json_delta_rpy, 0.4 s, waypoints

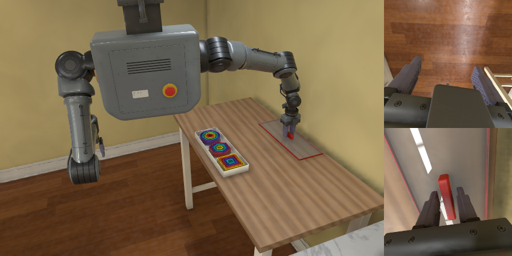R 294 -722 888, 0 0 -100, 14 -99 0, 32. L 231 317 972, 0 0 -100, 0 -100 0, 94. Base. Camera -957 14 1753, 85 -13 -51, -18 -98 -5

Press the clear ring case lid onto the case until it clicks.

{"right": {"position": {"x": 0.2, "y": -1.0, "z": -5.0}, "rotation": {"roll": -0.2, "pitch": -0.1, "yaw": 0.0}, "grip": 0.00}, "left": {"position": {"x": -0.3, "y": -0.6, "z": -0.4}}, "base": {"forward": 0.0, "left": -0.1, "turn_left": 0.0}}
